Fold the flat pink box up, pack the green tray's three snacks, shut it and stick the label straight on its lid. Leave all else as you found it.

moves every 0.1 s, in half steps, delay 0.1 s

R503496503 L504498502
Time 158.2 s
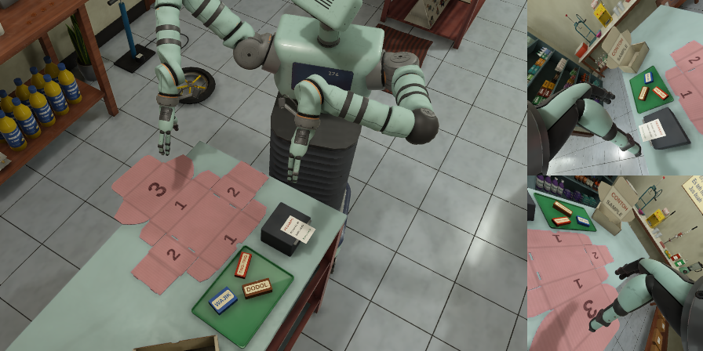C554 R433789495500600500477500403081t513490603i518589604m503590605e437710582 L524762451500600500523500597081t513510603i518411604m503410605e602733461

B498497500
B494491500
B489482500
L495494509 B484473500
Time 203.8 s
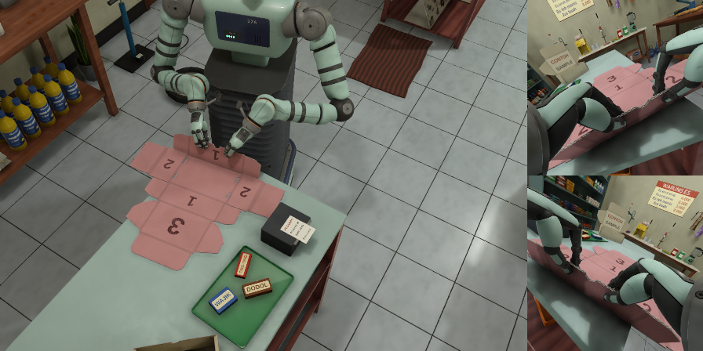C554 R454829524531588464468474409000t513533605i518545606m503545606e406829615 L472829514458591507539511592000t512470604i519461604m503458605e569811549

R494494489521500494500t504530482i498479488m501488493 L494490487522500490500t506464480i496518489m501512494
R493494485524500491500t504533480i498477487m501487493 L498492491513500494500i497520489
R493494485525500490500 Lm501513493
R494494487525500493500t503531481 Li497521488
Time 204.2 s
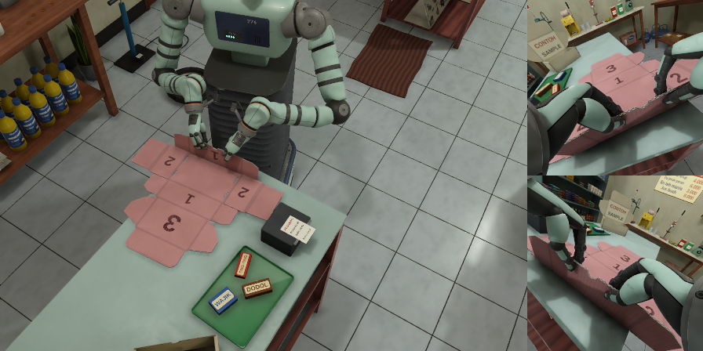C554 R452829522536591477467489406000t514535604i518544605m503543605e410828607 L471828512463591519539497592000t512468604i518459605m502458605e566807545

R493494488523500494500i498477487 L502496506
R492494499510494497500t504532481 L500496516496492501500t506467481i497523487
R492494512498486501500 L499496527494486502500
R491496518496484501500i498479488 L497498531496484501500e493518513
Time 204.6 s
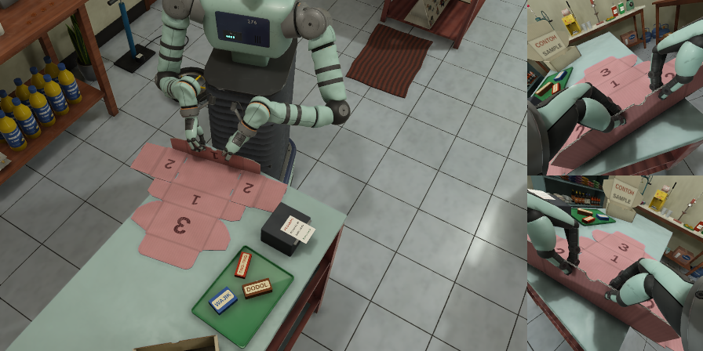C554 R451828521540591490471502404000t513534604i518543605m502543605e410827604 L471828514462591515535499594000t513468604i518459605m502459605e566809547

R490496513497484500500e465492508 L495498529497484500500
R490496510498484501500 L495498525499484498500
R490498510500484500500 L495500522500484500500
R494508505504490499500 L497508513504490499500
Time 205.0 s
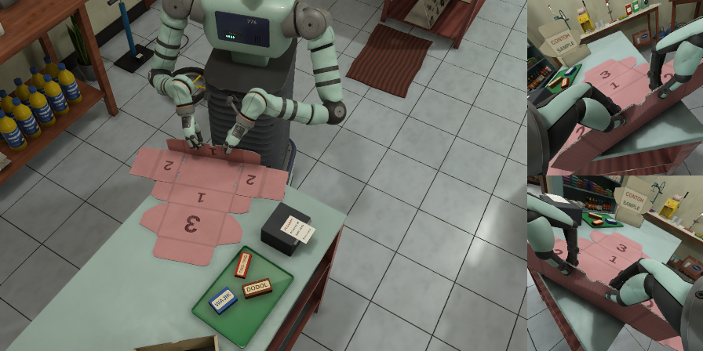C554 R449828523540591494483500401000t512534604i518543605m502543606e403826606 L470828519460591509523500597000t513468604i518459605m502459605e562813550

R496514498507498499500 L500514503507498499500
L502512499504500499500
R499510498 Lt504467481
hold
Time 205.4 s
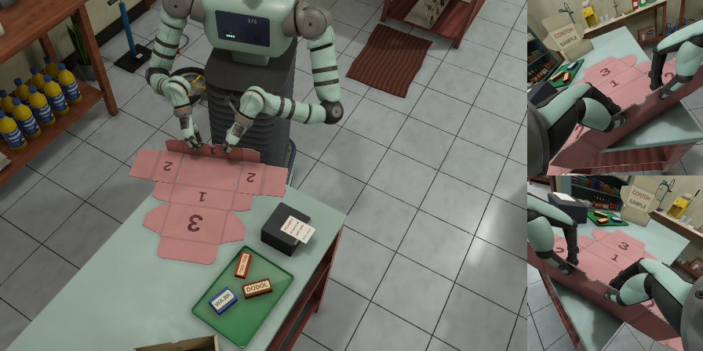C554 R449829524541591497486503401000t513534604i518543605m502543605e403825605 L470829520460591510520498598000t514468604i518459605m502459605e562814550

hold
hold
L500508500t502474488i498518491m502509495
L498506501t500491497i499506498m501503499
